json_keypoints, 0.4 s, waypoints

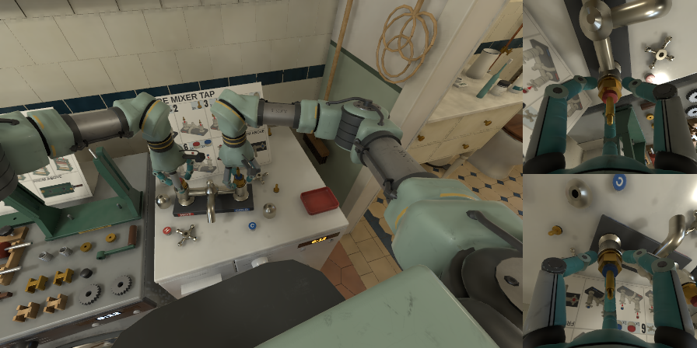R 526 -131 967, 0 0 -100, 38 93 0, 42, tips 0 -29 146, 25 15 146, -24 14 146. L 577 41 968, 0 0 -100, -100 -3 0, 42, tips 0 29 146, 25 -15 146, -25 -15 146. Base. Head -22 49. Camera 100 -30 1484, 61 -25 -75, -38 -93 0
{"right": {"points": [526.1, -131.4, 1087.0, 514.3, -159.4, 966.9, 537.7, -102.4, 967.1], "thumb": [0.0, -28.9, 146.1], "index": [25.5, 14.6, 146.1], "middle": [-24.2, 14.4, 146.1]}, "left": {"points": [577.1, 41.1, 1087.8, 546.2, 40.1, 967.8, 608.0, 42.1, 967.8], "thumb": [0.0, 28.7, 146.3], "index": [25.0, -14.8, 146.0], "middle": [-25.1, -14.5, 146.3]}, "base": [0.0, 0.0, 0.000], "head": [-0.387, 0.850]}

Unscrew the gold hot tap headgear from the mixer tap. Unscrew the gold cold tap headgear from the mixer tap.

{"right": {"points": [526.7, -131.6, 1087.5, 517.1, -155.0, 967.5, 535.7, -107.1, 967.6], "thumb": [0.0, -22.5, 146.1], "index": [20.6, 11.8, 146.1], "middle": [-19.9, 11.3, 146.1]}, "left": {"points": [577.0, 41.1, 1087.4, 551.6, 39.9, 967.4, 602.0, 42.4, 967.4], "thumb": [0.0, 21.7, 146.3], "index": [20.6, -11.6, 146.0], "middle": [-19.1, -11.4, 146.3]}, "head": [-0.386, 0.849]}
